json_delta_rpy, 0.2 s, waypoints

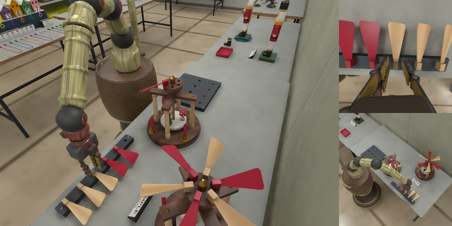R 321 -617 53, -6 0 -100, 8 -100 0, 34. Base. Camera 814 -846 726, -38 65 -66, 87 48 -3

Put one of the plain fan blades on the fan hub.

{"arm": {"position": {"x": 0.2, "y": 0.2, "z": -17.1}, "rotation": {"roll": -0.1, "pitch": -0.1, "yaw": 0.0}}, "base": {"forward": 0.1, "left": -0.1, "turn_left": 0.0}}
